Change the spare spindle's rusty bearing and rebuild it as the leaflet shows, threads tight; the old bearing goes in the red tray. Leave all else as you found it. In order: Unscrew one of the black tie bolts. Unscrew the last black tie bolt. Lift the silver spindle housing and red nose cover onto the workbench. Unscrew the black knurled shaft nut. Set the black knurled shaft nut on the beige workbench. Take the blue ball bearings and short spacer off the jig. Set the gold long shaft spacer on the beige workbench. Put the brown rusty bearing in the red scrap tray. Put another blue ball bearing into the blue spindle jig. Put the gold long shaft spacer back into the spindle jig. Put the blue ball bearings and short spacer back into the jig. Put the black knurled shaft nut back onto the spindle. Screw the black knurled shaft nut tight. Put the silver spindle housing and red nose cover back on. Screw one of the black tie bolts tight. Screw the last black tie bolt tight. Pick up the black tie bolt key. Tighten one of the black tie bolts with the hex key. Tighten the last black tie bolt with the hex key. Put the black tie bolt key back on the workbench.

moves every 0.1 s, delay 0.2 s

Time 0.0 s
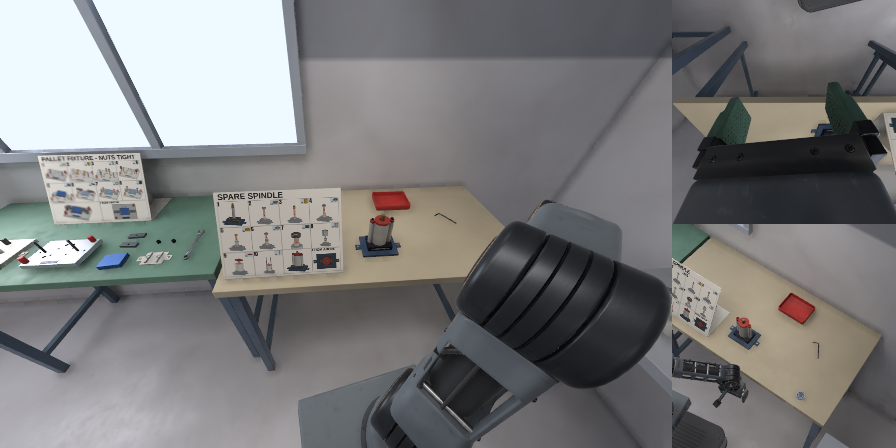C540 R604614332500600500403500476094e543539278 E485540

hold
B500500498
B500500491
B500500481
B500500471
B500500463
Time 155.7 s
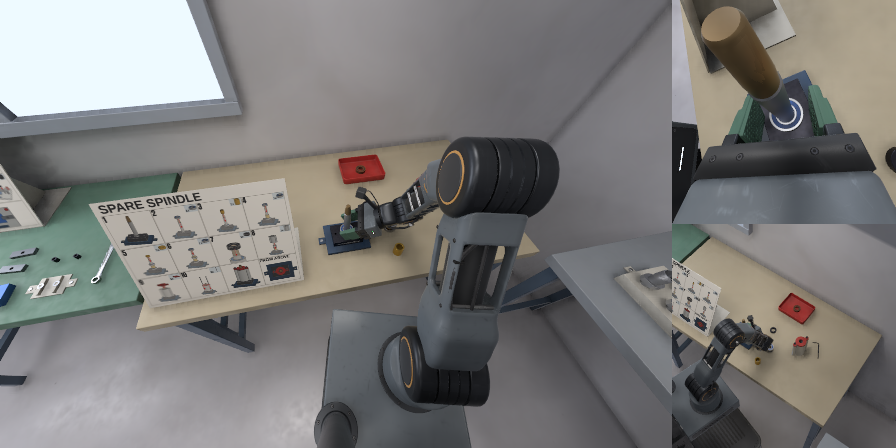C554 R507640353413550506507500600056e548545302 E505554

R509467497
R516472495500500500497
R524483492
R531494490500500500495
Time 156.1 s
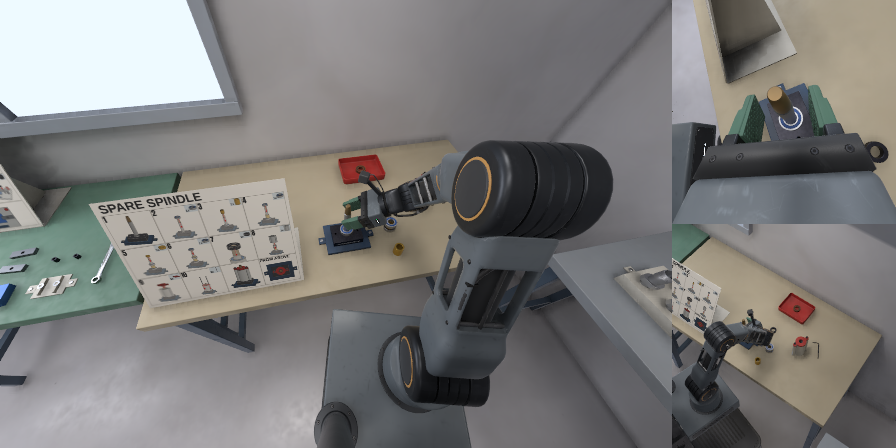C554 R509626353414550506507500600056e548539291 E505554

R538502487
R543506486500499500497
R544507486
R542507486
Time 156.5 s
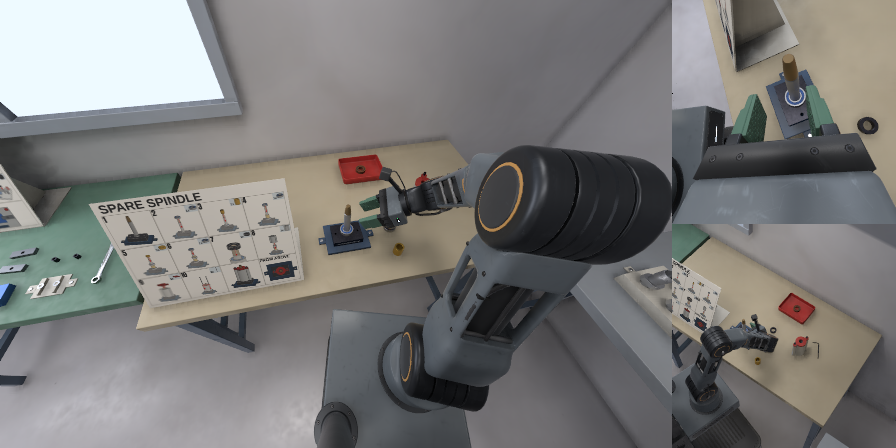C554 R522622348414550507508500600051e551537286 E505554

R535507488
R527508491
R522512493
R519516494500500500497
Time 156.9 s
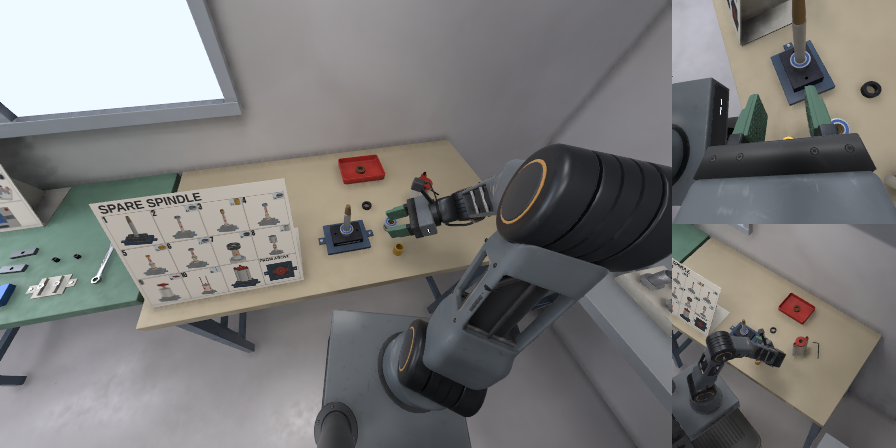C554 R540624342414550506507499600049e557538286 E505554

R513522496
R506527498
R501526500
R500521500
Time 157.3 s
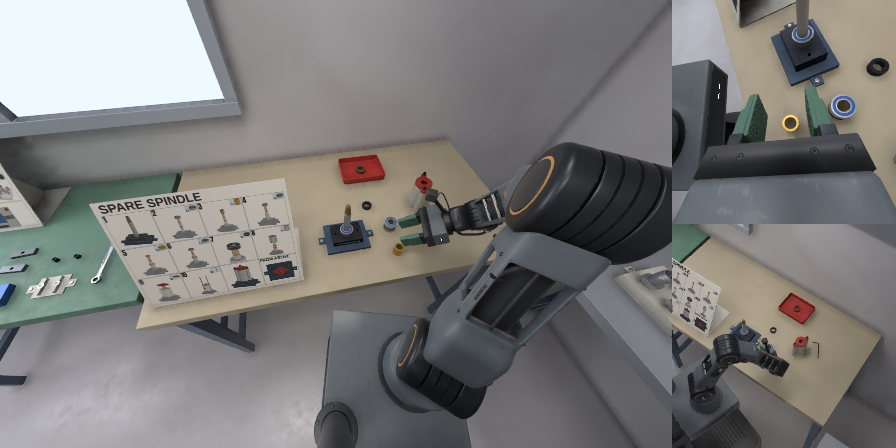C554 R548631340414550506507499600049e563541290 E505554

R500513500
hold
hold
hold
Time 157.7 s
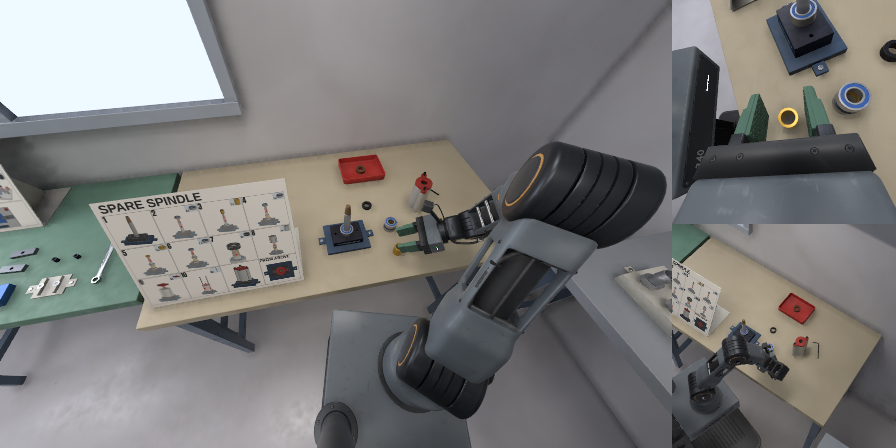C554 R548640339414550506507500600046e567545296 E505554

hold
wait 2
R500507500
R500515499
R500518500
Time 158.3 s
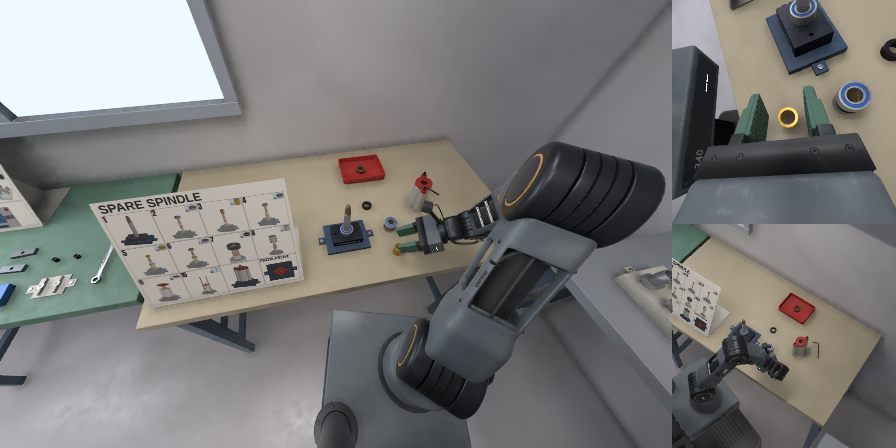C554 R548640339414550506507499600046e567545296 E505554

R500517500
R499516500
R500515500
R500509500
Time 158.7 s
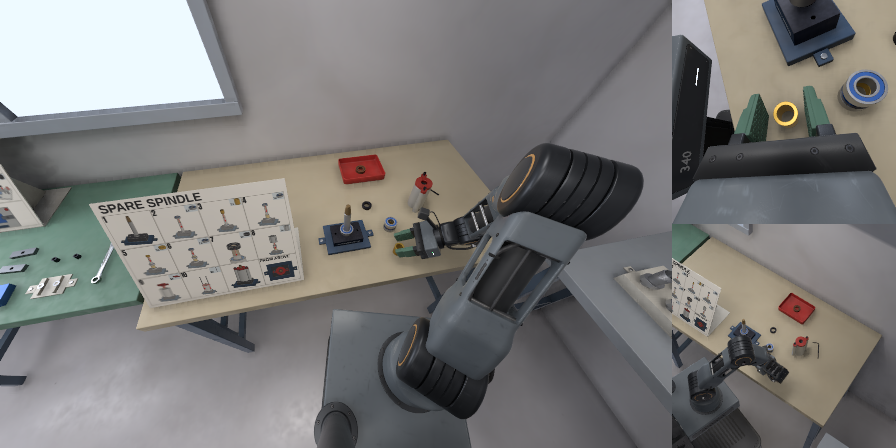C554 R548648339414550506507500600046e569548300 E505554

hold
hold
R500500499500500500475
hold
R500500500
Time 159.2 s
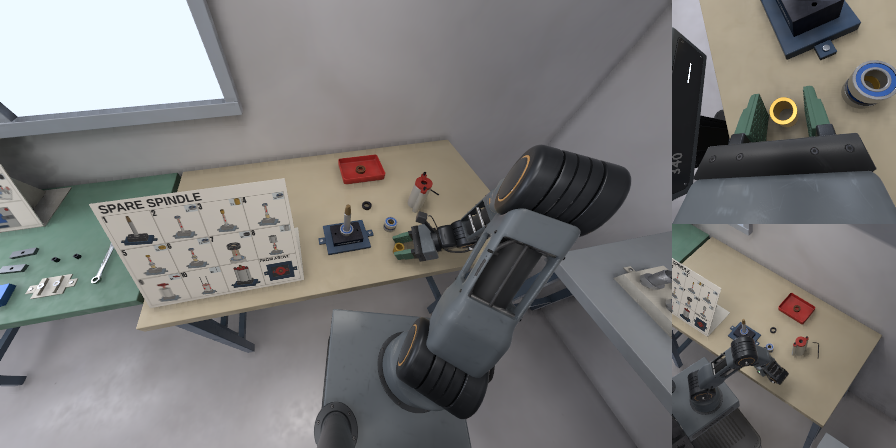C554 R548651339414550506507499600046e571551303 E505554

hold
hold
hold
hold
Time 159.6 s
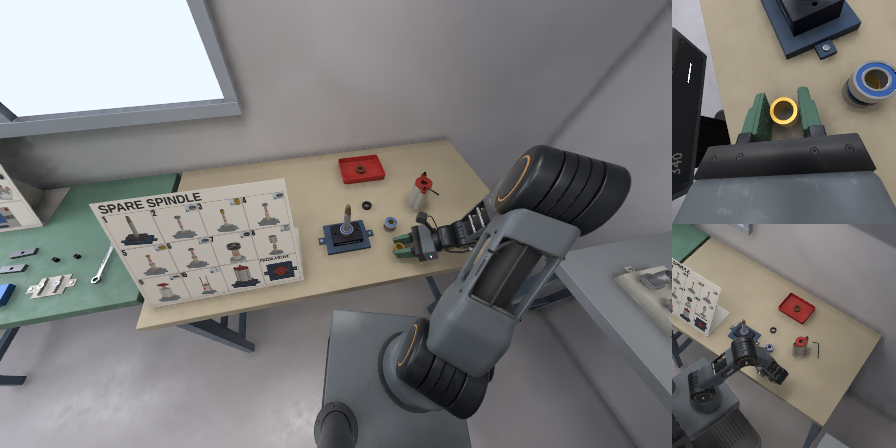C554 R548651339414550506507499600034e571551303 E505554

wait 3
R500487500
R500474500
R497463501
R494458503
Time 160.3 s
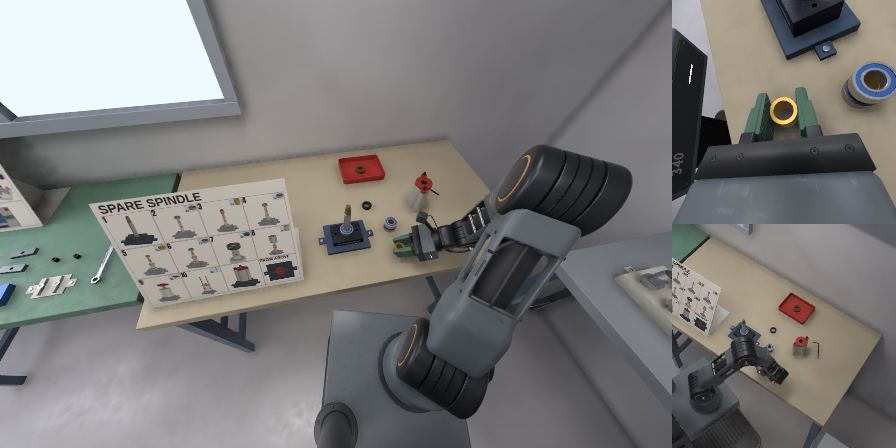C554 R548649339414550506507500600029e570550301 E505554

R486457505
R479459507
R471461509
R466463511
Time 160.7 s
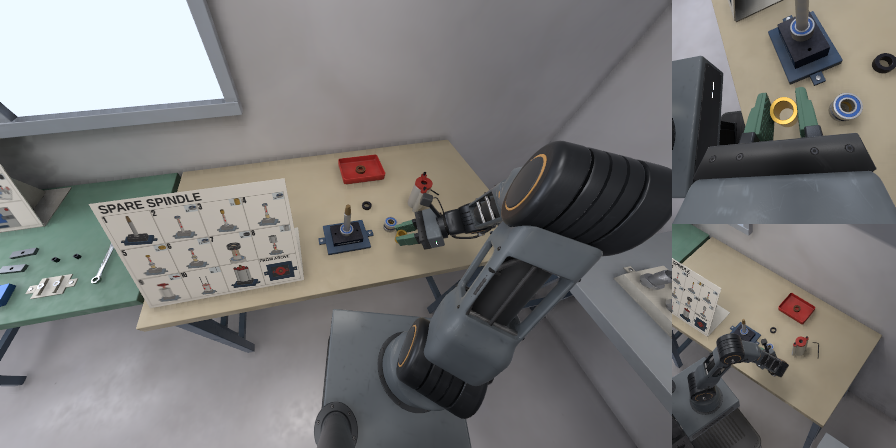C554 R545632340414551506507499600029e562541291 E505554

R462466513
R459470515
R455478516
R454486516
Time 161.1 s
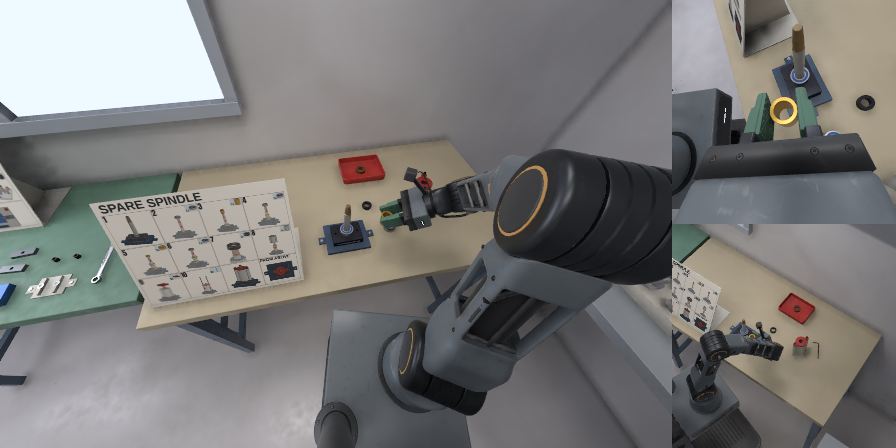C554 R531616345414551506507500600029e553536281 E505554

R459491514
R469495511
R483498506
R495500503
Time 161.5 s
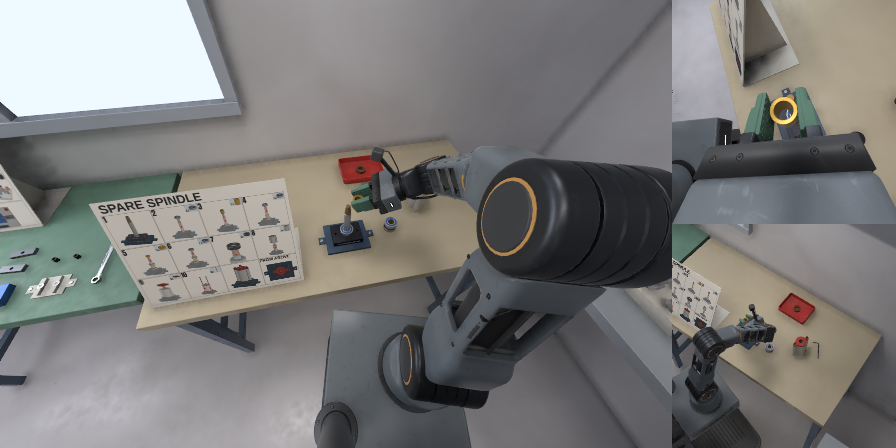C554 R512609351414550506506500600029e547535279 E505554

hold
R501500500499500500500
hold
hold
